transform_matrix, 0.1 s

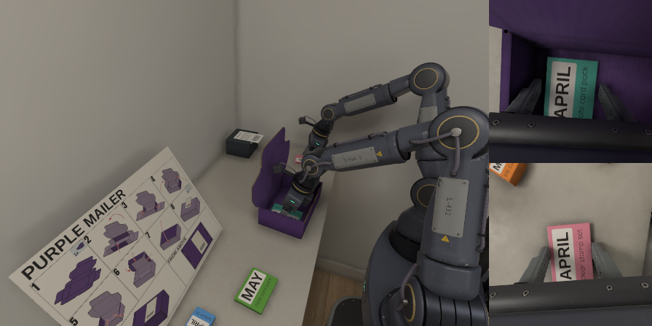R 504 -350 17, 33 9 -94, 28 -96 0, 59. L 459 9 22, 34 1 -94, 3 -100 0, 82. Base. Camera 261 641 628, 40 -74 -54, -88 -48 0
right matrix: 0.904 0.278 0.326 0.504 0.262 -0.961 0.093 -0.350 0.339 0.001 -0.941 0.017; gripper: 0.059
left matrix: 0.939 0.029 0.343 0.459 0.026 -1.000 0.014 0.009 0.343 -0.004 -0.939 0.022; gripper: 0.082
base: 0.000 0.000 0.000

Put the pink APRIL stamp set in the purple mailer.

right matrix: 0.903 0.277 0.328 0.504 0.262 -0.961 0.091 -0.348 0.340 0.003 -0.940 0.040; gripper: 0.056
left matrix: 0.938 0.029 0.345 0.459 0.026 -1.000 0.012 0.008 0.345 -0.003 -0.939 0.048
